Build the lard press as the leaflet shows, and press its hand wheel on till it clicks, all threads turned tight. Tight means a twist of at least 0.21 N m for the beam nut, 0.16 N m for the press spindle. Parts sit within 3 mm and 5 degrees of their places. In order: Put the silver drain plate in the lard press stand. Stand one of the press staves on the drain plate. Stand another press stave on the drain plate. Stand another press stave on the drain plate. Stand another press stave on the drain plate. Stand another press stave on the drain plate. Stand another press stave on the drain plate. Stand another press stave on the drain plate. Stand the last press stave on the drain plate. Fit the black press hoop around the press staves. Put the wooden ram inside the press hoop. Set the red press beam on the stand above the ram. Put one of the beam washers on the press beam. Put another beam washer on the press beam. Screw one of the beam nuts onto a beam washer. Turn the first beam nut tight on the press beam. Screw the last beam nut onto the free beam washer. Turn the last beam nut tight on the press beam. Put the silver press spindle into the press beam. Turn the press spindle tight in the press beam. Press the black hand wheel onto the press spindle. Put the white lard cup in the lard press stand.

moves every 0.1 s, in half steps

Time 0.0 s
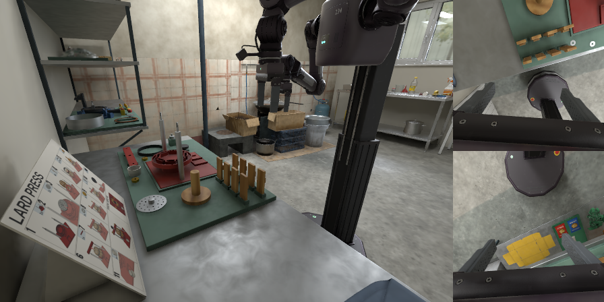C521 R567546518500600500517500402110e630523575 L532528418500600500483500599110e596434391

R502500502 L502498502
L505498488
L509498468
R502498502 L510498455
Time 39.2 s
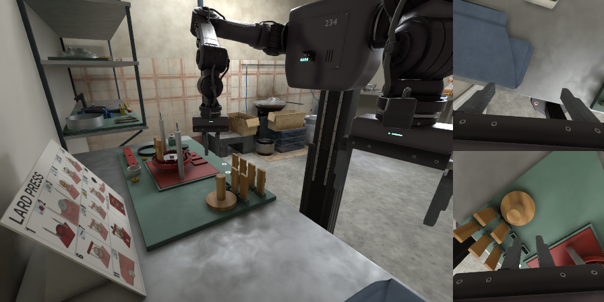C521 R491566414500600500401500487024e479458478 L561548322500600500434500575110e629455340

R609550525500418500500
R583550524500438500500
R555548520500460498500
R527530511500482498500
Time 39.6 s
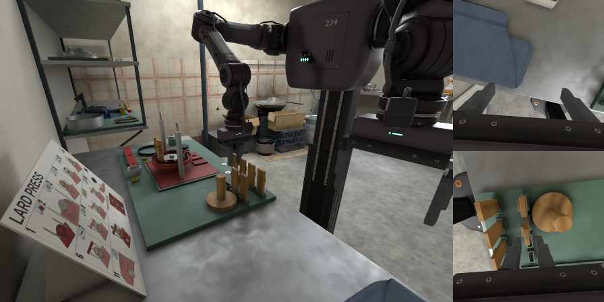C521 R507577418500600501415500448024e481462472 L561548322500600500434500575110e629455340

R506508506500496500500
R500498502498500500500
hold
hold
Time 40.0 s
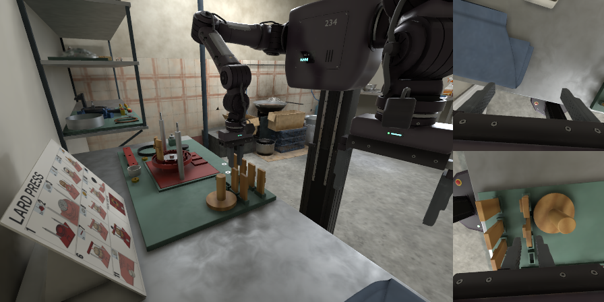C521 R507577418500600500415500447024e481463471 L561548322500600500434500575110e629455340

hold
R498516502e496528504
R496534504e494544506
R498540506e496540500
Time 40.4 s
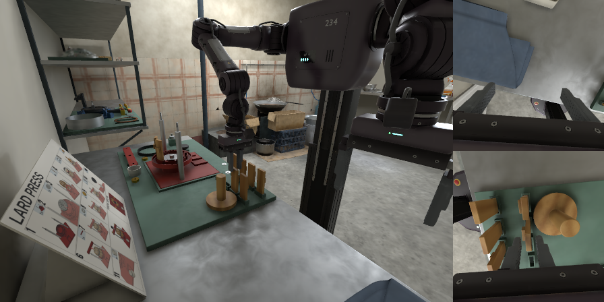C521 R507582418500600500415500447024e480468472 L561548322500600500434500575110e629455340

R500532504498500500476
R500518502
R500504502
hold
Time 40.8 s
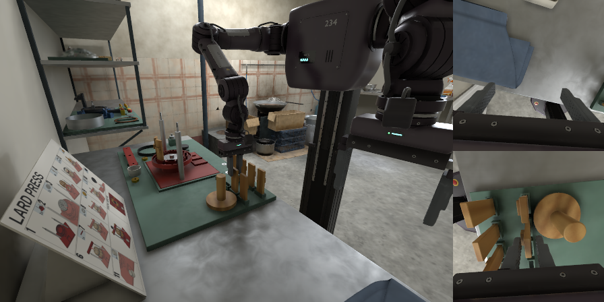C521 R507586418500600499415499447023e480471472 L561548322500600500434500575110e629455340

hold
hold
hold
hold
R500496502
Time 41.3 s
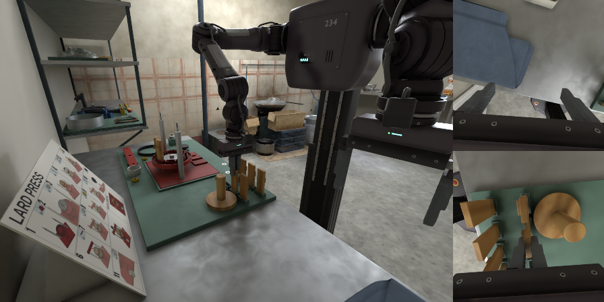C521 R507586418500600499415500447009e480471472 L561548322500600500434500575110e629455340

R500478502
R500454504500502500500
R498426510500510500500
R491406518500522500500
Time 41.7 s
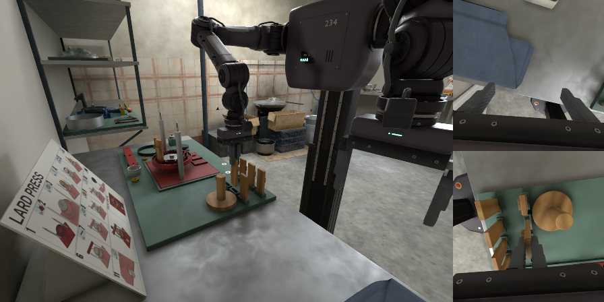C521 R506573419500600499412499452009e479466475 L561548322500600500434500575110e629455340

R476400539500550500500
R461406560502580500500
R451428570502596498500e494476592
R447448570500602498500e500486590
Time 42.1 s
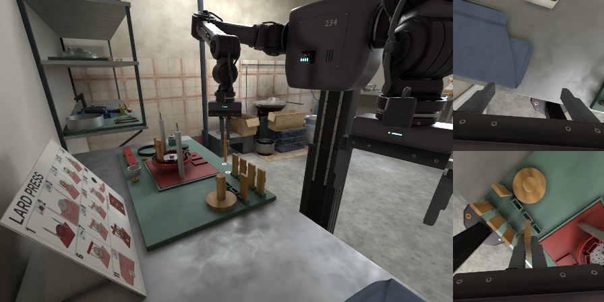C521 R497555431500600499401500513009e477458494 L561548322500600500434500575110e629455340

R445464569500606500500
R443474567502606500500
R441482563502606500500e511500570
R439486559500606502500e515494561
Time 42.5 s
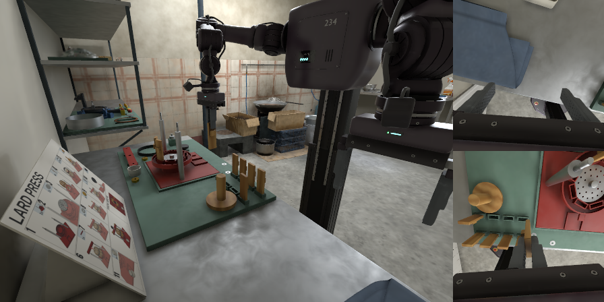C521 R483550445500600499442500582009e478458514 L561548322500600500434500575110e629455340

R439490557500604502500e516498551
R438494555502604500500
R434496551500606500500
R432500549500606500500
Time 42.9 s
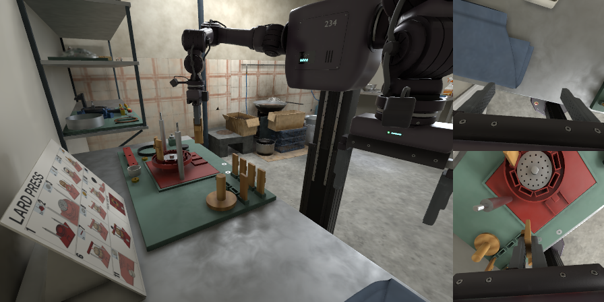C521 R469549457500600500520500598009e482460526 L561548322500600500434500575110e629455340

R430504547500604500500
R430508545502606500500e502504508
R428510539502606500500
R426512537500604502500
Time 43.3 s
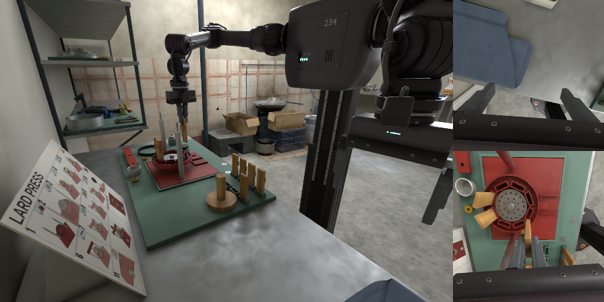C521 R452551466501600500585499552009e483462530 L561548322500600500434500575110e629455340

R426516535500604502500
R423520532500604502500
R421526530500604500500e484506467
R423532528500602500500e482506459
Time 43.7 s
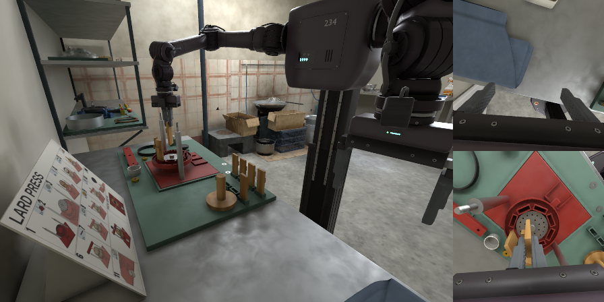C521 R434557473501600500597499474009e481464527 L561548322500600500434500575110e629455340

R437540519500582502500
R457542512500556502500
R478526507500530502500
hold
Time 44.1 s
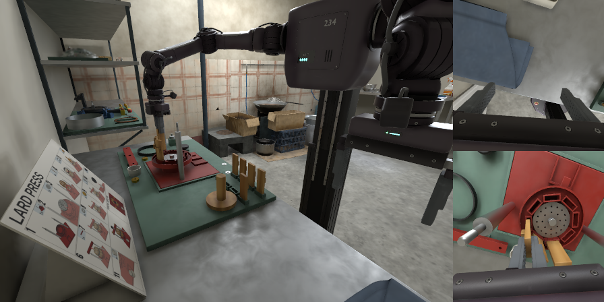C521 R425564475500600500581500441009e479468520 L560548322500600500434500575110e629455340

hold
hold
hold
hold
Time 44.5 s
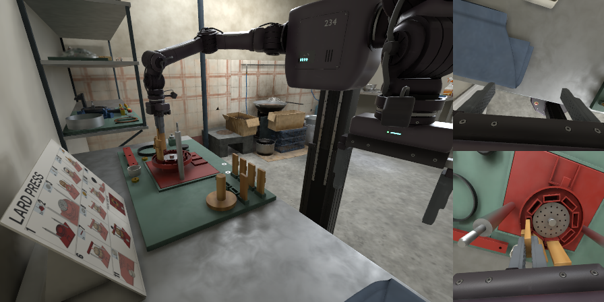C521 R425564475500600500581500441009e479468520 L561548322500600500434500575110e629455340

R504512500
R506524498
R504532500
R504532502
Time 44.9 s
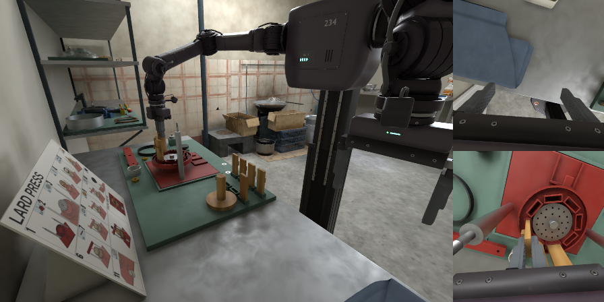C521 R425570475500600500581500441009e479470519 L561548322500600500434500575110e629455340

R504520500
hold
hold
hold
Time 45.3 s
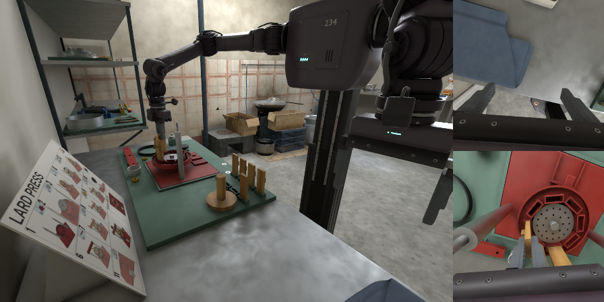C521 R426571475500600500581500441009e478471518 L561548322500600500434500575110e629455340

R502504500500500498512
hold
hold
hold
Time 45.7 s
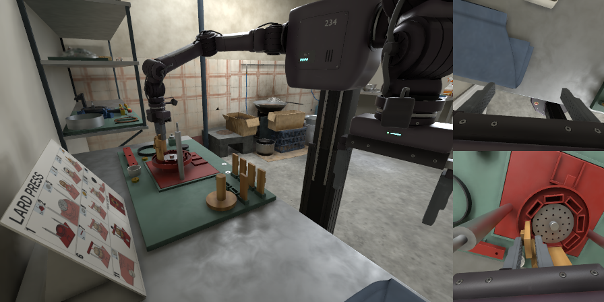C521 R426572475501600501581500441021e478471517 L561548322500600500434500575110e629455340

hold
hold
R504490502500500502503
R504462502
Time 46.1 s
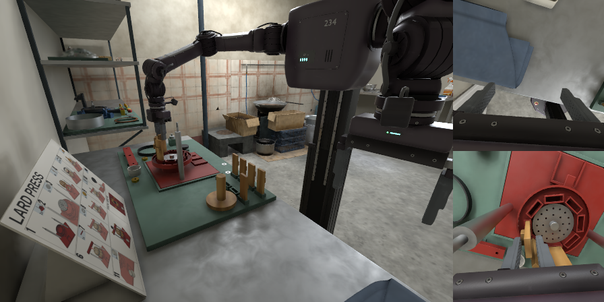C521 R426570475500600501581500441024e478471518 L561548322500600500434500575110e629455340

R508432496
R531420477500498500500
R560424455500496500500
R579440440500492500500e502474500
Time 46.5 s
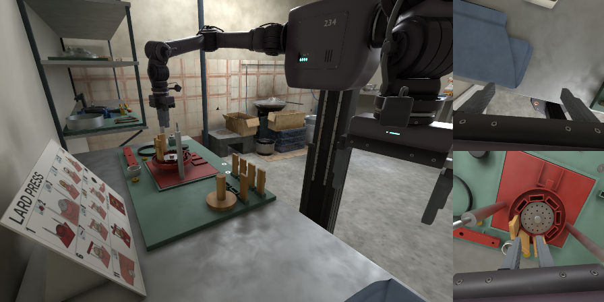C521 R434554468499600500582500443024e480466523 L561548322500600500434500575110e629455340

R589460432500488498500e497468484
R595476428500484498500e495474478
R595486426500480500500e493476468
R595494426500474500500e490476456
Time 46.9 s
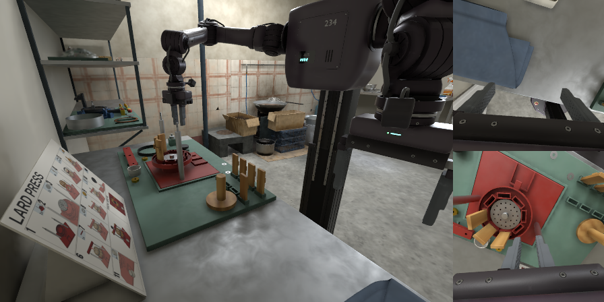C521 R455549452499600500589501455024e480460520 L561548322500600500434500575110e629455340

R595498428500470498500e488484447
R595504428500468498500e487492439
R595508428500464500500e489492428
R595514430500460500500
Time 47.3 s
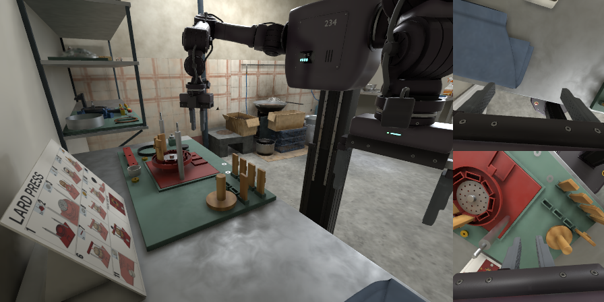C521 R476551436499600501598501481024e477457507 L561548322500600500434500575110e629455340

R593518428498458498500
R591524430498456498500
R591528430500452500500e505504400
R587536432500450500500
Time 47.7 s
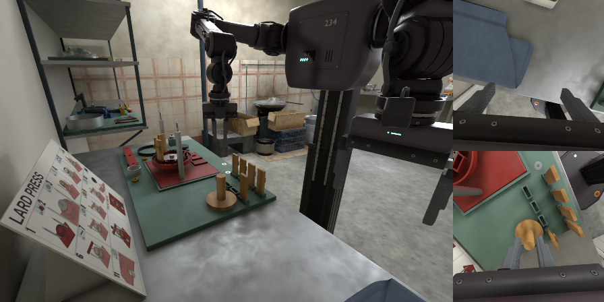C521 R496557420500600501599500517024e477458487 L561548322500600500434500575110e629455340

R583546434498450500500
R577560442498452500500
R566570451500458500500
R545570470500472498500
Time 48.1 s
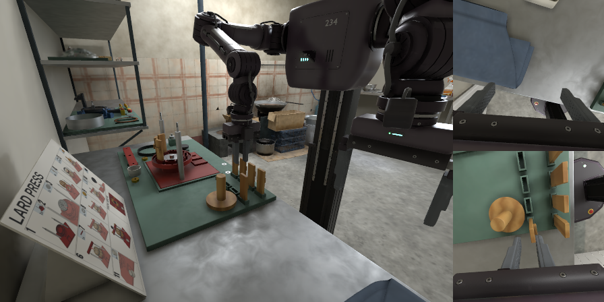C521 R511569408499600501589500546024e483465466 L561548322500600500434500575110e629455340

R521560487498484498500
R506534498
hold
R500498504
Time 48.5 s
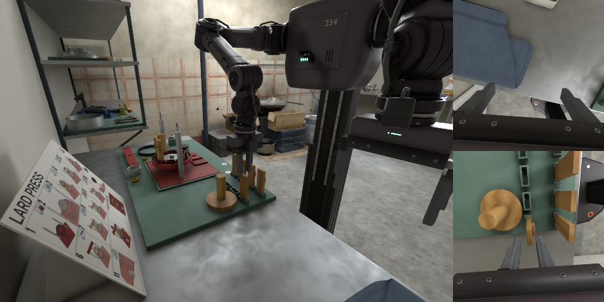C521 R514578406500600500585500552024e485470462 L561548322500600500434500575110e629455340

hold
hold
hold
hold
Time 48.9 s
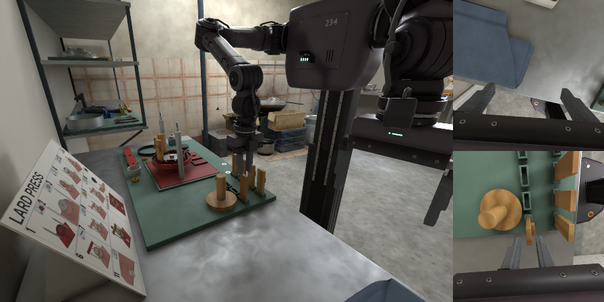C521 R514578406500600500585500552024e485470462 L561548322500600500434500575110e629455340

R498498506
hold
hold
hold
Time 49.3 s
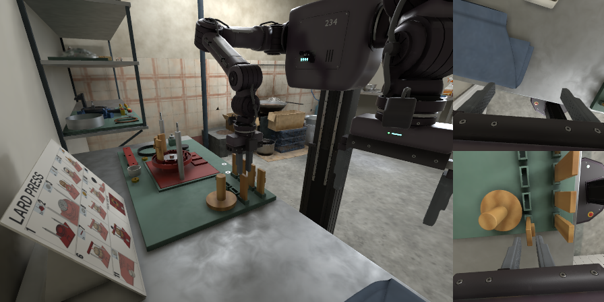C521 R514578406500600500585500552024e484470463 L561548322500600500434500575110e629455340

R502516504
R502532506500498502500
R500538504
R500534502498500500476
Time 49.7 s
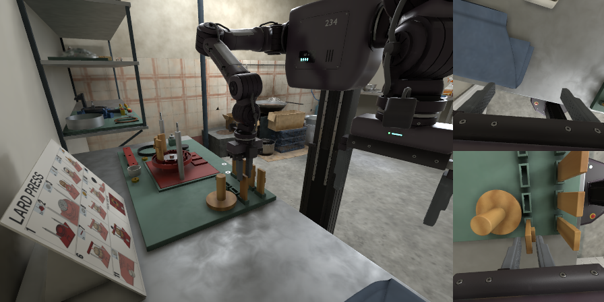C521 R514584406500600500585500553024e485474461 L561548322500600500434500575110e629455340

R500520504
hold
hold
hold
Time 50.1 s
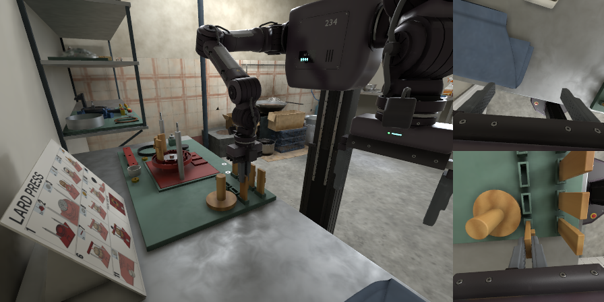C521 R514586406500600500585500553009e485475461 L561548322500600500434500575110e629455340

hold
R500494502
R500476502
R500454504
R501428512500504500500
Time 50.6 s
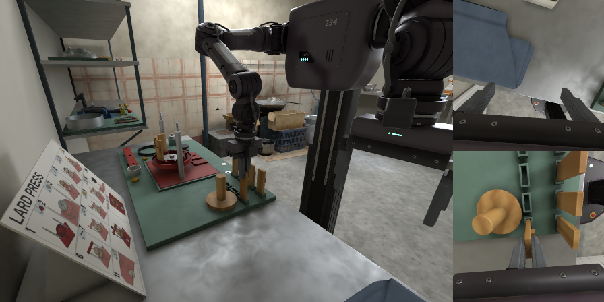C521 R514581406500600499585501553009e484472463 L561548322500600500434500575110e629455340

R495410526500512500500e485448533
R483414559500528500500e475450565
R472430591502546500500e470466593
R459446606502558500500e471478615
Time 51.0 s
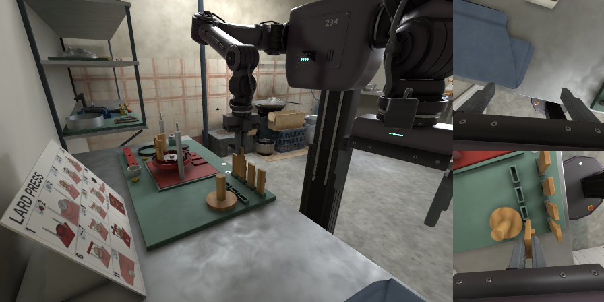C521 R510563418499600499594501534009e479462477 L561548322500600500434500575110e629455340

R449454608500564498500e484486623
R439462605500570498500e494490630
R428468597502574500500
R414474586502576500500e515500611
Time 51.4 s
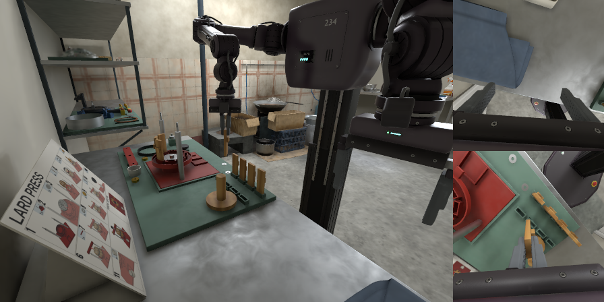C521 R496554441500600499598500481009e477460507 L561548322500600500434500575110e629455340

R403480572502578500500e520490587
R392486557502578500500e517496561
R384492539500578500500e509506532
R381502523500574502500e500504502
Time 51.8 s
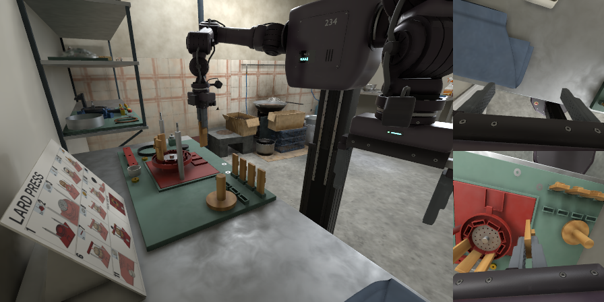C521 R472551453501600500570499428009e480460523 L561548322500600500434500575110e629455340

R380512511500570502500e493502478
R382524499500564502500
R391536491500556502500
R423548487500540502500
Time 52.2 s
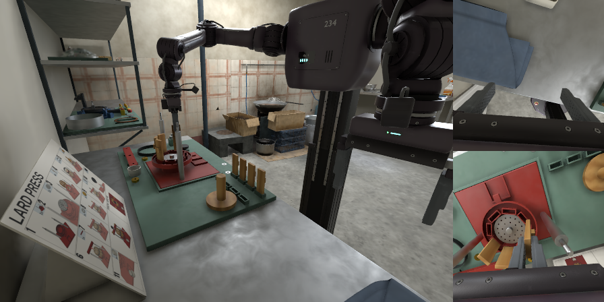C521 R446556453501600500526500403009e478462515 L561548322500600500434500575110e629455340

R458552492500522502500
R486532497
R500508498
hold
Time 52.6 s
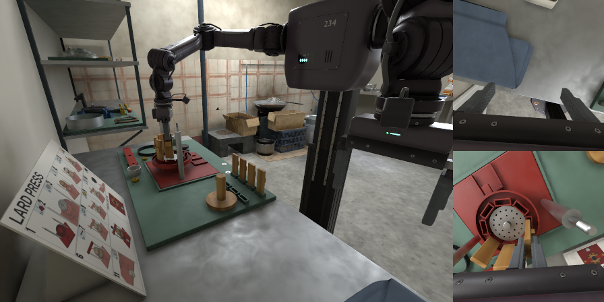C521 R440564452500600500516500401009e477465510 L561548322500600500434500575110e629455340

R504498500
R504500500500500500500
R502500500
R502504500
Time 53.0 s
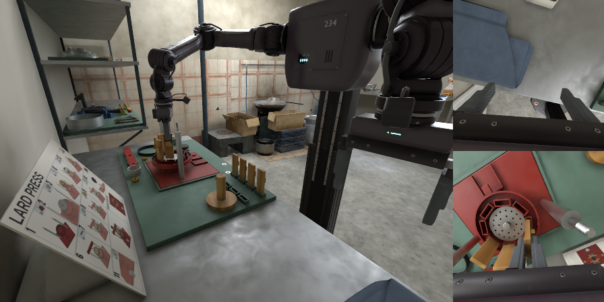C521 R440564452500600500516500401009e477465510 L561548322500600500434500575110e629455340

R504510500
R504516500500502500500
R502518500
R502520500
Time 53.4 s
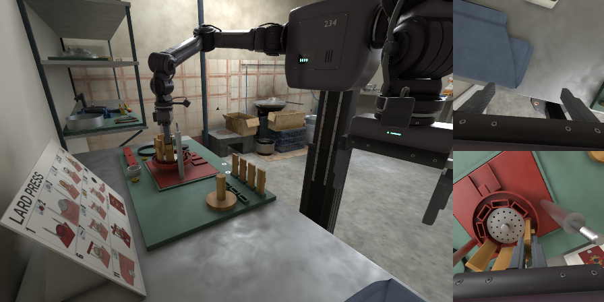C521 R440567451500600500515500401009e476467509 L561548322500600500434500575110e629455340

R502526502
R502522502
hold
hold
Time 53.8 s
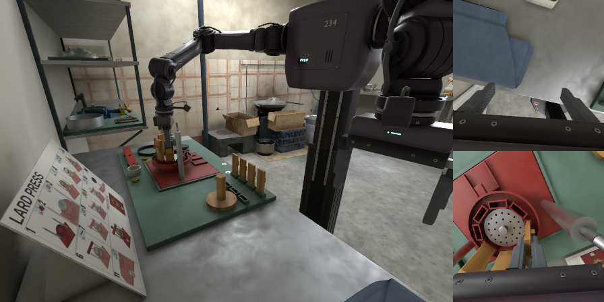C521 R440571451500600500515500401009e476469508 L561548322500600500434500575110e629455340

hold
R502502502500500500512
hold
hold
hold
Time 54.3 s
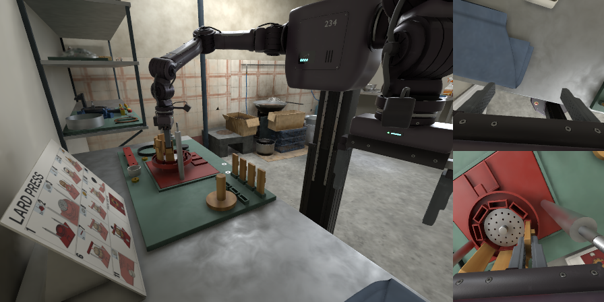C521 R440571451500600500515500401011e476469508 L561548322500600500434500575110e629455340

R502502502
hold
R504492502498500500503
R508460504
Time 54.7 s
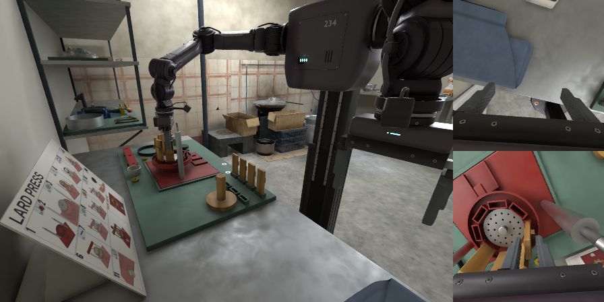C521 R440571451500600500515500401024e476469508 L561548322500600500434500575110e629455340

R518428507500498500500
R549416516500496500500
R579418522500492500500
R603434523502484500500e519480557
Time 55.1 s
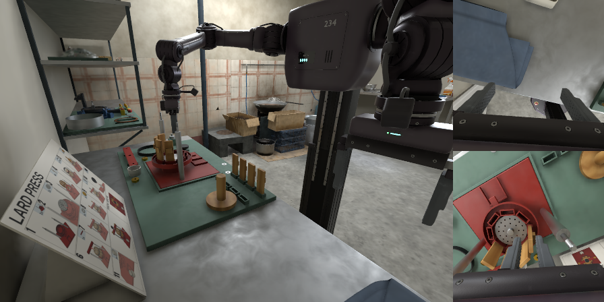C521 R450555454500600499519499402024e479463520 L561548322500600500434500575110e629455340

R619454521502476498500e518484547
R625474510502466498500
R626486498500458498500e506486508
R627496484500448498500e495480482
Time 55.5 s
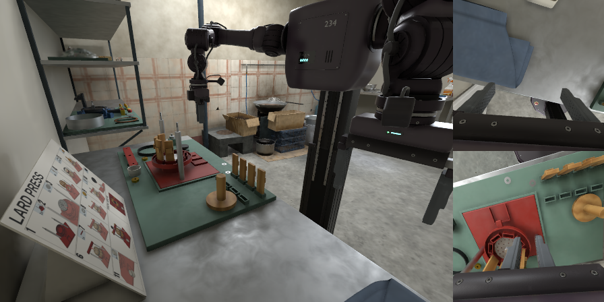C521 R477547457499600499543500410024e483460528 L561548322500600500434500575110e629455340

R627506472502436498500e482486453
R620516458502426500500e474484417
R614524443500420500500e471484393
R603530431500416498500e478492369
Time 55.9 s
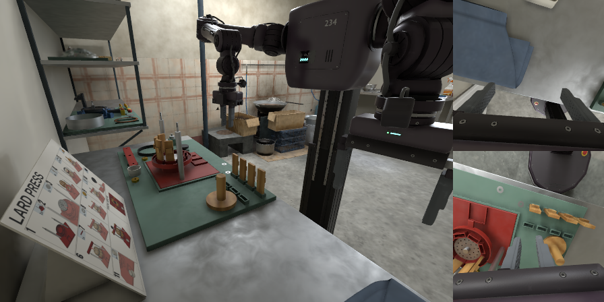C521 R503551448499600500584501445024e478457512 L561548322500600500434500575110e629455340

R595536424500412498500e489500354
R582544416500410498500e505510348
R572552413500410498500e517526355
R562564415498416500500e526542373
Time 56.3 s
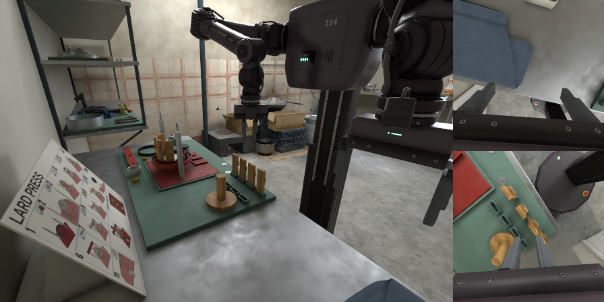C521 R522561429500600501599500512024e479459479 L561548322500600500434500575110e629455340

R552572422498426500500
R534572446498448498500
R515564471498470500500
R504538492498488500500
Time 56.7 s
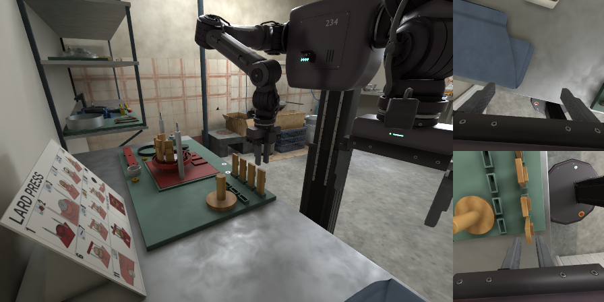C521 R530576416500600501586500551024e485469461 L561548321500600500434500575110e629455340

hold
R498500504
hold
R500502502500500500500
